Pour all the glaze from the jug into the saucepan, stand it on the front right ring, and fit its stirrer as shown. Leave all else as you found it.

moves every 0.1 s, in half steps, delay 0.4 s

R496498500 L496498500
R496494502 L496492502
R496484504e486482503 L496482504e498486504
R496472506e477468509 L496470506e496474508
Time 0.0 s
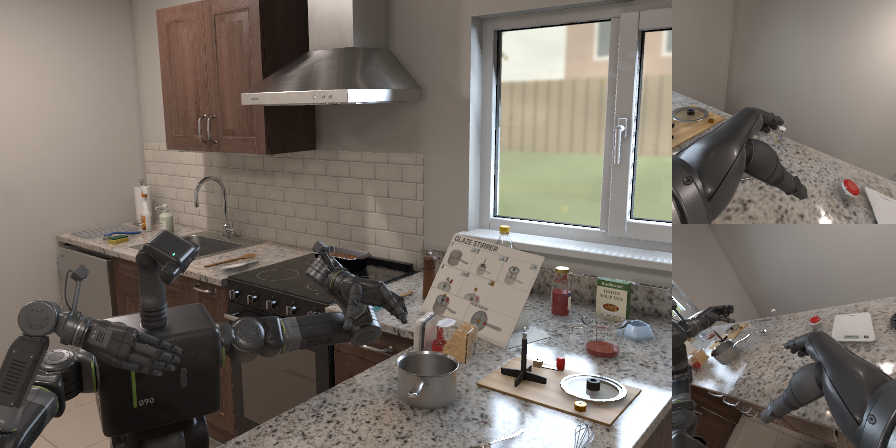C511 R410619545557553563576497435096t515488623i521606624m504606625r487607622l472604602e335664507 L519616570506549413403525508096t515512623i521394624m504394625r487393622l472396602e515653666

R494460504498500498500e473456515 L494458504498500498500e493456516
R494452504e475450515 L494450504e477414547
R496444502e481442513 L496440502e458370578
R496448502e485446513 L498446502e465386560
R496456500e485452513 L496454500e480420529
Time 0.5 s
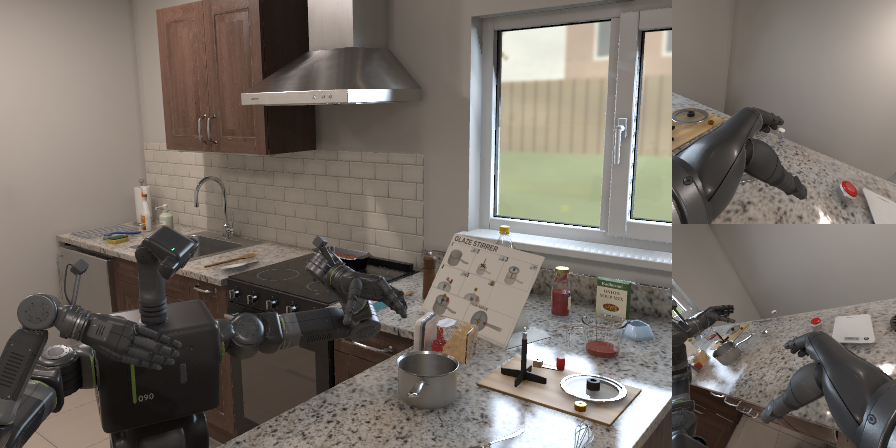C511 R410615546557553563576497435096t515488623i521606624m504606625r487607622l472604602e333661508 L519612571506549413403525508096t515512623i521394624m504394625r487393622l472396602e514650667

R498464498e487460513 L498462498e493448512
R500460496e489458513 L500458496e491440514
R500456498e487454513 L498454498e491436514
R498454500e487452513 L496454500e491436514
R496450500e487448511 L496450500e491434512
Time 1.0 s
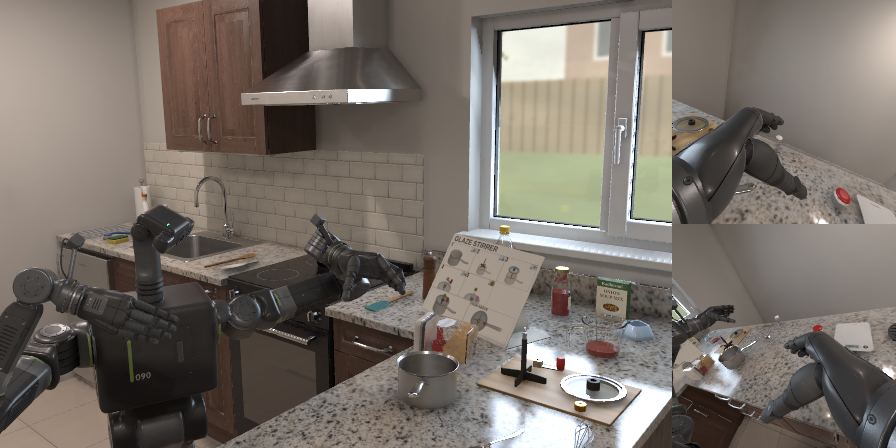C511 R409603547557553563576496435096t515488623i521606624m504606625r487607622l472604602e328648511 L518599571506549413404526508096t515512623i521394624m504394625r487393622l472396602e507626680

R496452498e489450509 L498452498e491434510
R498456496e489454509 L498456496e494442508
R500460496e491456510 L498458496e496448506
R500456498e492454508 L498456498e496446504
R498454498e492450508 L500452498e496442504
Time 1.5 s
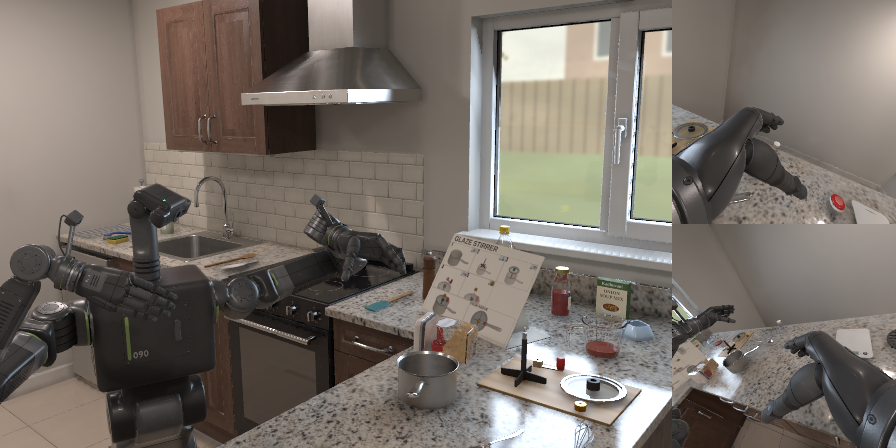C511 R409591547557553563576496435096t515488623i521606624m504606625r487607622l472604602e325636514 L518587571506549413404526508096t515512623i521394624m504394625r487393622l472396602e505610683

R496456498e492452508 L498454498e498446502
R498456496e492452506 L498454498e498448502
R498456496502500500500e492452506 L498456496e498450500
R498460496e490454505 L498460496502500500500e500456500
R498468498e490462505 L498468498e504468496
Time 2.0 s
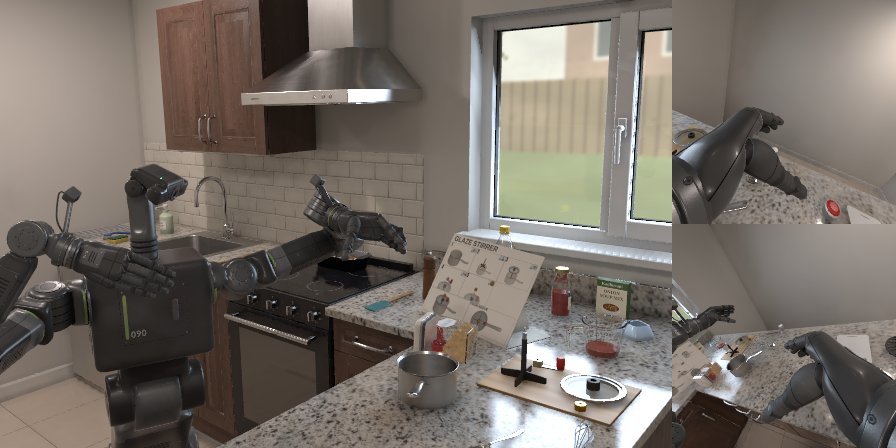C511 R409580546557553563576496435096t515488623i521606624m504606625r487607622l472604602e323623517 L519576571506549413404526508096t515512623i521394624m504394625r487393622l472396602e503595685

R498478498e490472503 L498478498e506482496
hold
hold
hold
hold
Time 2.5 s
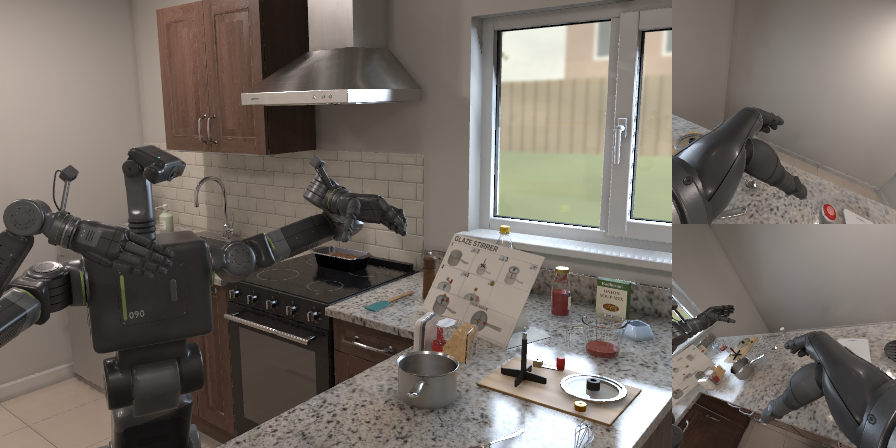C511 R410570546557553563576497435096t515488623i521606624m504606625r487607622l472604602e320612518 L519567570506549413404525508096t515512623i521394624m504394625r487393622l472396602e503583685

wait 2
L498498500
L500504500
L504512502502498502500
L510524505506498502500e504518500
L512536503508498502500e506526500
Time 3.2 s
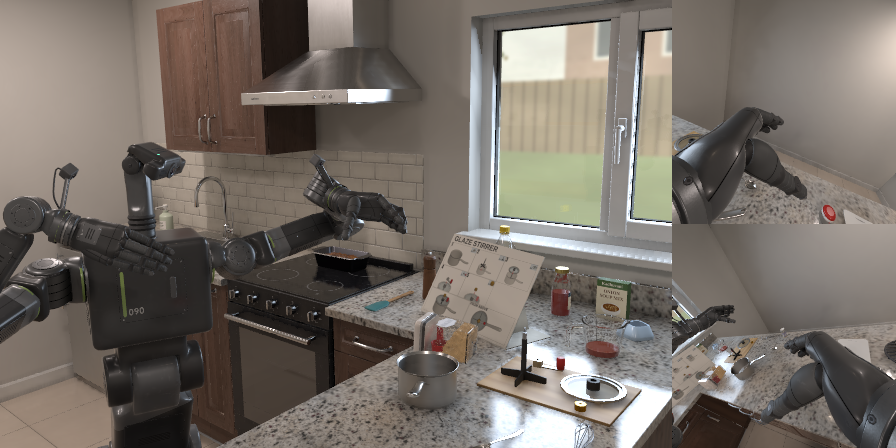C511 R410570546557553563576497435096t515488623i521606624m504606625r487607622l472604602e319611518 L519566570506549413404525508096t515512623i521394624m504394625r487393622l472396602e504582684

L512548501510500503500e510540493
L508558494512500503500e515548487
L503564488514504503500e517548479
L493570480518506501500e516550471
L480572469520510499500e520554459
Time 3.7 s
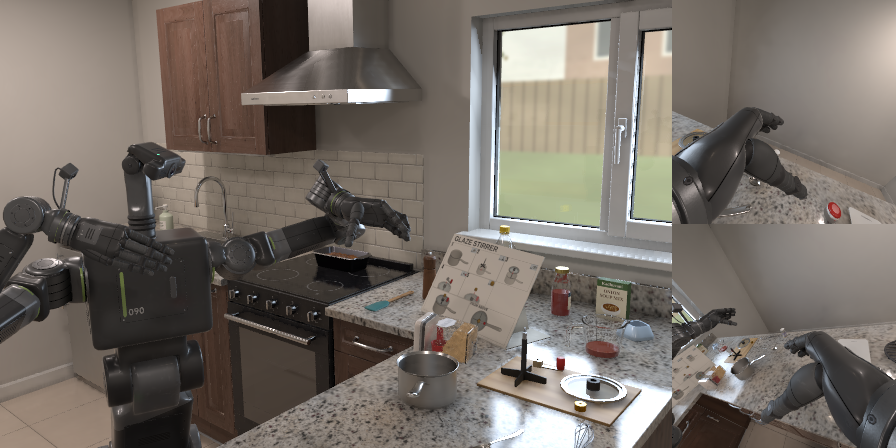C511 R410570546557553563576497435096t515488623i521606624m504606625r487607622l472604602e319611518 L521572571506552415403524508096t515512623i521394624m504394625r487393622l472396602e505587684

L468570460522514495500e521548447
L455566452522518493500e519542439
L445558447523520489500e518534431
L435550444523522487500e518528429
L429542448523524483500e514518427
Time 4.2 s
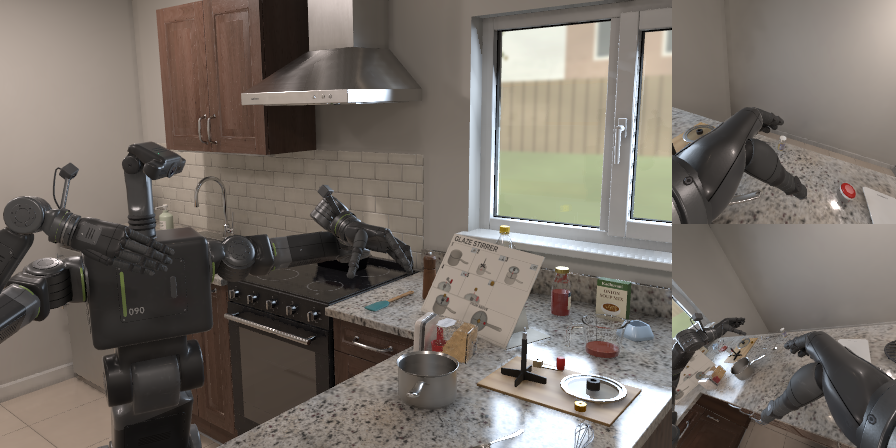C511 R410570546557553563576497435096t515488623i521606624m504606625r487607622l472604602e319610518 L521589568502563423403521515096t515512623i521394624m504394625r487393622l472396602e509600678

L426534452521524479500e510506426
L430524456519524479500e506496428
L436518463519522479500e505490436
L442516469517520479500e503490442
L451508477513516481500e502486456
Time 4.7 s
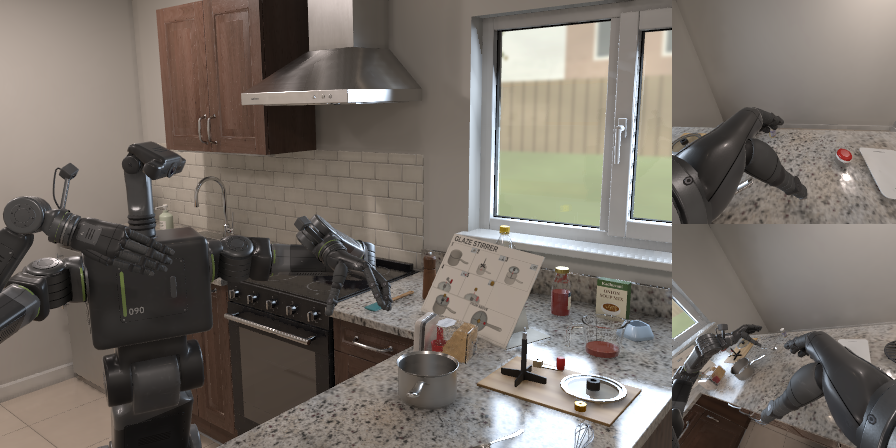C511 R410570545557553563576497435096t515488623i521606624m504606625r487607622l472604602e319611518 L507605555496578437410525536096t515512623i521394624m504394625r487393622l472396602e513608661

L461506484509512482500e500486464
L474502491507508488500e499486476
L484500497504506492500
L492498500
hold
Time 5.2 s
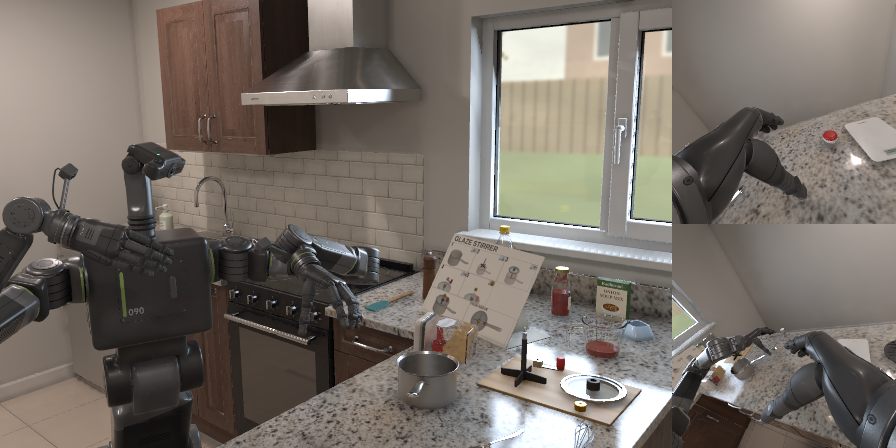C511 R410570545557553563576497435096t515488623i521606624m504606625r487607622l472604602e319611518 L492611546501587451424533556096t515512623i521394624m504394625r487393622l472396602e515606645

hold
hold
hold
hold
L498496504
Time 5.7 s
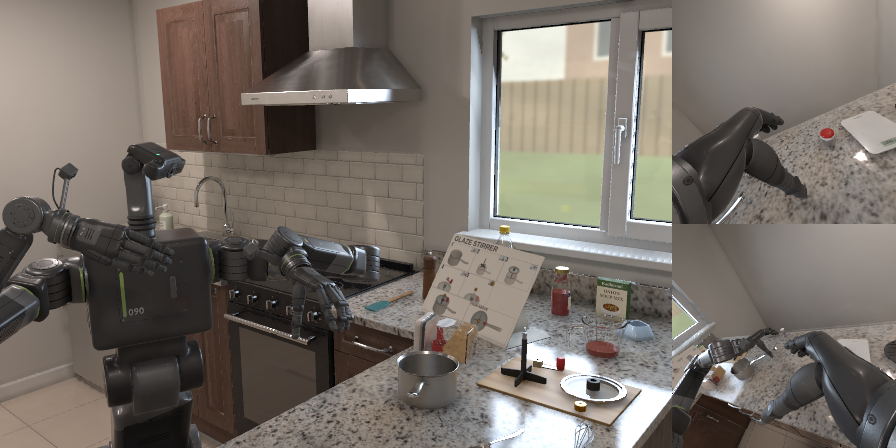C511 R410570545557553563576497435096t515488623i521606624m504606625r487607622l472604602e319611518 L488611544505588454429536561096t515512623i521394624m504394625r487393622l472396602e515604641

L496494504
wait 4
R498494506504500500500
R499490512510498497500e496496502
R501484520518498495500e492496502
R503478526528496494500e490496501
R502470532538494492500e492502500
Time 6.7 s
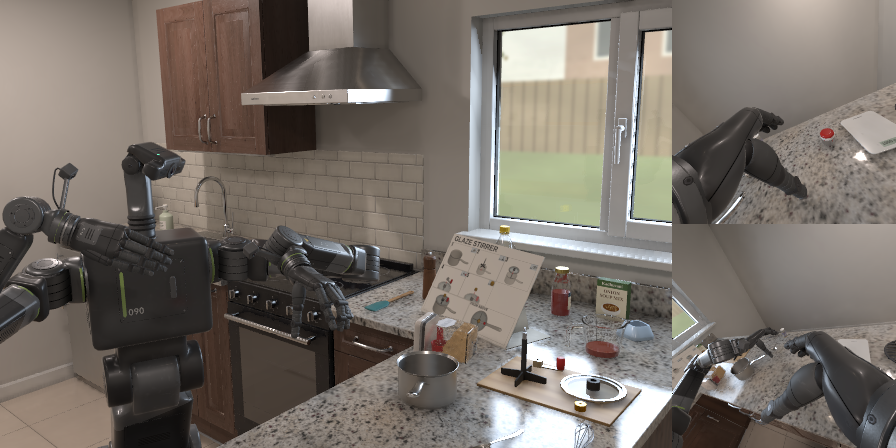C511 R410570545557553563576497435096t515488623i521606624m504606625r487607622l472604602e319611518 L488611545505588453429536561096t515512623i521394624m504394625r487393622l472396602e515604641

R500462536547494490500e490500501
R498456540555492491500e490502501
R496446540567490492500e484496503
R492442536576488494500e484500503
R489432527586486497500e478494505
